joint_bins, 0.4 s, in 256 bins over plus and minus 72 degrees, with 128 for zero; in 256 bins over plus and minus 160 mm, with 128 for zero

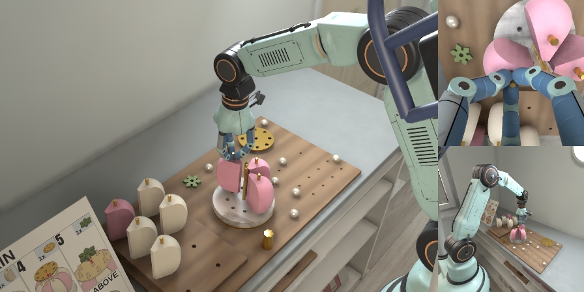R joints -3 18 96 -2 57 -145, 486 25 165, 0 -1 -100, -86 51 -1, 2, tips 0 -7 147, 9 5 147, -9 5 146. Torso joints 269. Base. Camera -87 742 970, 50 -58 -65, -75 -67 2

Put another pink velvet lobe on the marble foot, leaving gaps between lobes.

127 128 129 125 127 128 0 128 128 128 128 128 128 129 129 128 128 128 128 128
